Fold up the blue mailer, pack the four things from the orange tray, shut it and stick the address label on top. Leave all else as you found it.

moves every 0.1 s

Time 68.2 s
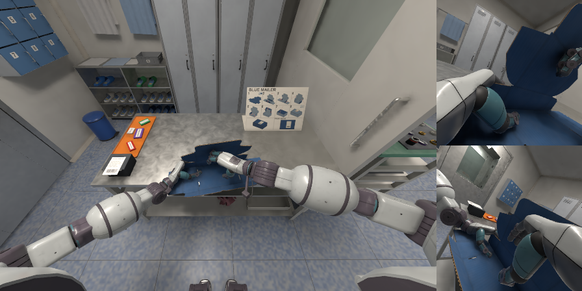C547 R500646346464588531433453557078t521509654i530608655m506608654e641600268 L472674366587541526508541409035t529466652i530410655m505410655e360619250 E500548

hold
hold
hold
hold
R523500500493501499500t500498500i500502500m500503500
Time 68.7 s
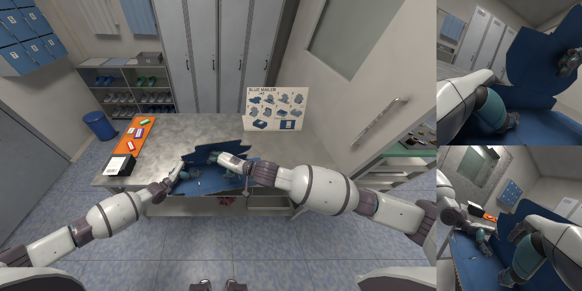C547 R500646346464588531433453557080t521508653i530608655m506608654e641600268 L472674366587541526508541409036t529466652i530409655m505410655e360619250 E500548

R546499500486503499500t500494500i500506500m500506500
R556497502483504499500t500491500i500509500m500509500
R556500502483503499500t500492500i500508500m500508500
R555502506484505500500
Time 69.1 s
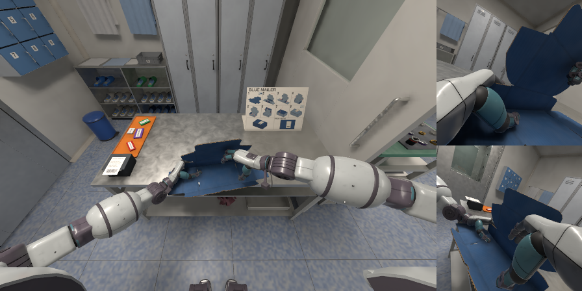C547 R521645344466593513435467568097t521499654i530617655m506617654e653580265 L472674366587541526508541409036t530466652i530409655m505410655e360619250 E500548

R555505510484507501500e519455491
R554509513485509502500e515464491
R554510517486511504500
R552514517487512504500
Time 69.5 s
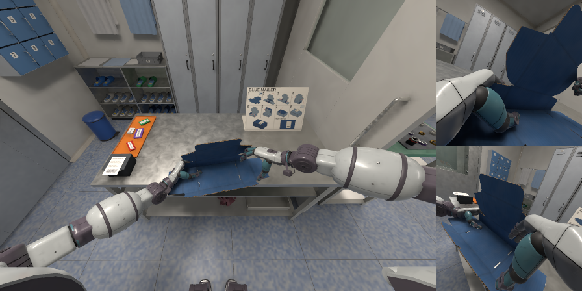C547 R544649348462593497446480582100t521498654i530618655m506618654e660565260 L472674366587541526508541409036t530466652i530409655m505410655e360619250 E500548

R551513521488512504500
R544516527487512504500
R536519535488512504500
R523523541490511503500
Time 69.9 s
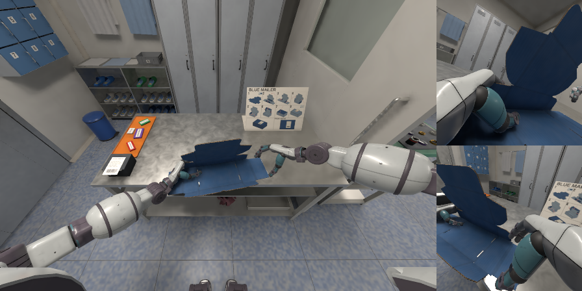C547 R562655358455589488462493592100t521498654i530618655m506618654e661563260 L472674366587541526508541409036t530466652i530409655m505410655e360619250 E500548

R512524544492510502500e485514527
R499524541495507501500e481515531
R491523535498504500500
R489523523
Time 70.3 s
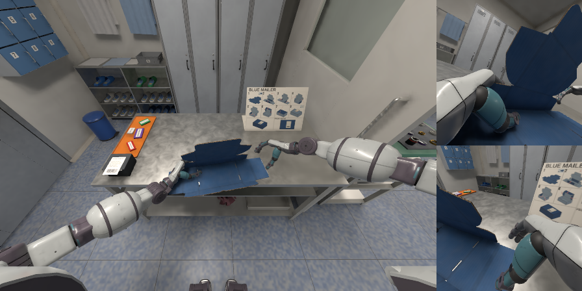C547 R564665375451586485472500596100t521498654i530618655m506618654e653571272 L472675366587541526508541409036t530466652i530409655m505410655e360619251 E500548

R491522512
R494520503
R496517500
R498511499
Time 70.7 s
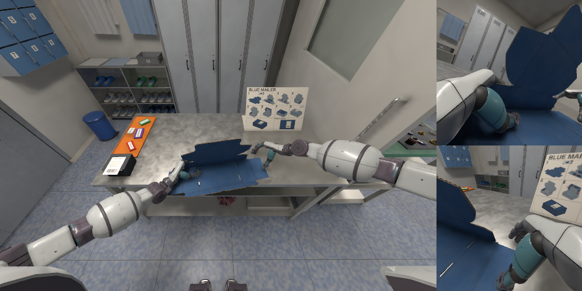C547 R562673378451586486472500596100t521498654i530618655m506618654e650576276 L472675366587541526508541409036t530466652i530409655m505410655e360619251 E500548

hold
hold
hold
R500503491m499500501 Lm500499500
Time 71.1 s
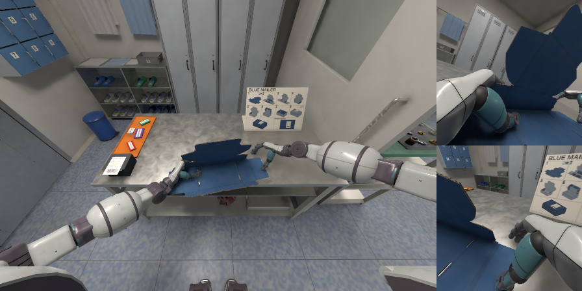C547 R562674379451586487473499596100t521498654i530618655m507618654e650577276 L472675367587541526508541409036t530466652i530409655m505410655e360619251 E500548

R500503482 Lt492513501i500498500m500497500
R501503480498501499500 Lt491515501i500495500m500494500
R502503482498503499500m498497501e508488494 Li500494500m500494500
R502503482498504500500m498495501e508488494 Lt490518502
